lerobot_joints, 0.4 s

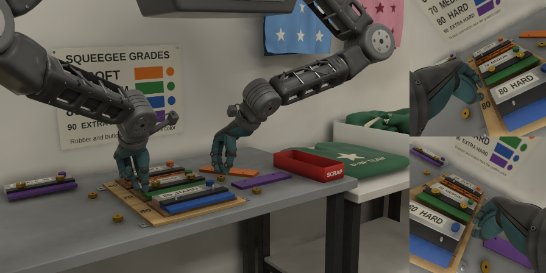R joints -27 44 -70 125 -52 -67 99, 99 -85 918, 1 17 -99, 100 -7 0, 14, tips 15 32 125, 24 61 125, 6 61 125, -10 40 66. L joints -41 53 -51 129 -49 -50 92, 115 144 918, -1 -17 -99, -100 7 0, 13, tips 15 -33 124, 24 -61 125, 6 -61 126, -10 -40 66. Torso joints 576. Base. Camera -773 578 1236, 80 -56 -21, -58 -82 -3
{"right_j1.pos": -27.5, "right_j2.pos": 44.3, "right_j3.pos": -70.1, "right_j4.pos": 125.3, "right_j5.pos": -52.2, "right_j6.pos": -66.9, "right_j7.pos": 98.8, "right_grip.pos": 14, "right_thumb_x.pos": 15.2, "right_thumb_y.pos": 32.2, "right_thumb_z.pos": 124.5, "right_index_x.pos": 23.6, "right_index_y.pos": 61.4, "right_index_z.pos": 125.1, "right_middle_x.pos": 6.5, "right_middle_y.pos": 60.7, "right_middle_z.pos": 125.4, "right_ring_x.pos": -9.9, "right_ring_y.pos": 40.3, "right_ring_z.pos": 65.8, "left_j1.pos": -41.1, "left_j2.pos": 53.0, "left_j3.pos": -50.6, "left_j4.pos": 129.2, "left_j5.pos": -48.7, "left_j6.pos": -49.8, "left_j7.pos": 92.3, "left_grip.pos": 14, "left_thumb_x.pos": 15.2, "left_thumb_y.pos": -32.9, "left_thumb_z.pos": 124.4, "left_index_x.pos": 24.0, "left_index_y.pos": -61.0, "left_index_z.pos": 125.3, "left_middle_x.pos": 5.9, "left_middle_y.pos": -60.8, "left_middle_z.pos": 125.6, "left_ring_x.pos": -10.0, "left_ring_y.pos": -40.4, "left_ring_z.pos": 65.9, "t1.pos": 575.7, "forward.pos": 0.0, "left.pos": 0.0, "turn_left.pos": 0.0}

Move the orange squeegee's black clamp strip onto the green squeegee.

{"right_j1.pos": -17.6, "right_j2.pos": 43.3, "right_j3.pos": -63.4, "right_j4.pos": 125.6, "right_j5.pos": -35.7, "right_j6.pos": -65.0, "right_j7.pos": 90.2, "right_grip.pos": 14, "right_thumb_x.pos": 15.2, "right_thumb_y.pos": 32.4, "right_thumb_z.pos": 124.5, "right_index_x.pos": 23.5, "right_index_y.pos": 61.5, "right_index_z.pos": 125.1, "right_middle_x.pos": 6.5, "right_middle_y.pos": 61.3, "right_middle_z.pos": 124.7, "right_ring_x.pos": -9.9, "right_ring_y.pos": 40.0, "right_ring_z.pos": 65.8, "left_j1.pos": -26.2, "left_j2.pos": 49.3, "left_j3.pos": -48.9, "left_j4.pos": 127.7, "left_j5.pos": -28.0, "left_j6.pos": -50.9, "left_j7.pos": 78.8, "left_grip.pos": 13, "left_thumb_x.pos": 15.2, "left_thumb_y.pos": -33.2, "left_thumb_z.pos": 123.9, "left_index_x.pos": 24.0, "left_index_y.pos": -61.7, "left_index_z.pos": 125.2, "left_middle_x.pos": 5.9, "left_middle_y.pos": -60.4, "left_middle_z.pos": 125.2, "left_ring_x.pos": -10.0, "left_ring_y.pos": -40.3, "left_ring_z.pos": 65.1, "t1.pos": 575.5, "forward.pos": 0.0, "left.pos": 0.0, "turn_left.pos": 0.0}
